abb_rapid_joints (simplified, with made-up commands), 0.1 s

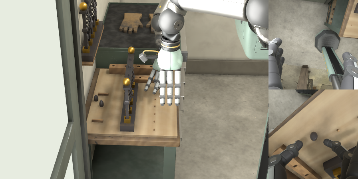R joints 84 50 -124 111 -55 -16 92, 409 -267 923, 0 1 -100, 56 83 1, 45, tips 0 -32 145, 23 100 131, 0 30 147, -23 101 131. L joints 155 58 -142 127 -78 28 -123, 409 338 1268, 0 0 -100, 0 -100 0, 126, tips 0 76 145, 23 -74 147, 0 -74 147, -23 -74 147. Torso joints 921. Base. Camera 479 1578 2025, 3 -85 -52, -100 -3 -1
T_ROB_R: MoveAbsJ [84.4,49.5,-123.5,111.1,-54.7,-16.3,91.6], v10, fine, tool0;
T_ROB_R: g_MoveTo 45.0;
T_ROB_R: Set_thumb [0.0,-32.4,144.5];
T_ROB_R: Set_index [23.0,100.1,131.4];
T_ROB_R: Set_middle [0.0,30.3,146.5];
T_ROB_R: Set_ring [-23.0,100.7,130.9];
T_ROB_L: MoveAbsJ [154.6,57.5,-141.9,126.7,-78.0,27.8,-122.8], v10, fine, tool0;
T_ROB_L: g_MoveTo 126.1;
T_ROB_L: Set_thumb [0.0,75.7,144.9];
T_ROB_L: Set_index [23.0,-74.1,146.5];
T_ROB_L: Set_middle [0.0,-74.1,146.5];
T_ROB_L: Set_ring [-23.0,-74.1,146.5];
Set_torso [920.8];
Set_base [0.0,0.0,0.0];

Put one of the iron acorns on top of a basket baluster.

T_ROB_R: MoveAbsJ [83.9,49.4,-123.5,110.7,-54.4,-16.4,91.4], v20, fine, tool0;
T_ROB_R: g_MoveTo 44.9;
T_ROB_R: Set_thumb [0.0,-32.5,144.5];
T_ROB_R: Set_index [23.0,103.2,128.4];
T_ROB_R: Set_middle [0.0,29.9,146.5];
T_ROB_R: Set_ring [-23.0,103.6,128.0];
Set_base [0.0,-0.2,0.0];
